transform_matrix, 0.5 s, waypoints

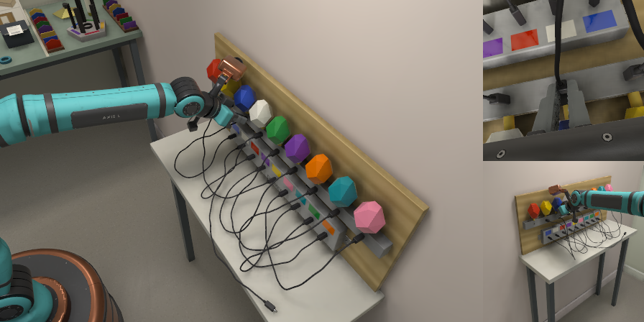R 840 243 1025, 70 29 -65, -38 93 0, 11. Camera 682 -624 1761, 13 68 -72, 98 -18 0
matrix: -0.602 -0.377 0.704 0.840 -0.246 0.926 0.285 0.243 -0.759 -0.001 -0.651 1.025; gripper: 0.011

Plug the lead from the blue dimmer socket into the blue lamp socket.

matrix: -0.595 -0.375 0.711 0.842 -0.245 0.927 0.284 0.243 -0.766 -0.005 -0.643 1.024; gripper: 0.022
